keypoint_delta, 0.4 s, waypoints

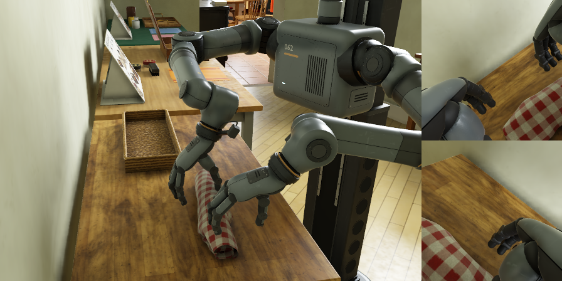R -21 511 865, 24 97 -1, -94 23 -25, 74, tips 17 1 124, 28 92 125, 6 92 125, -17 92 121. L 60 473 694, -12 99 9, 99 11 13, 74, tips 17 -1 124, 28 -92 125, 6 -92 125, -17 -92 121. Base. Camera 578, 0 40 92, 100 -1 0

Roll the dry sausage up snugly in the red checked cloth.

R542495561425535463432472456t500500500i500499500m500500500r500500500 L477512537486502510487490515t500500500i500500500m500500500r500500500 B500500500
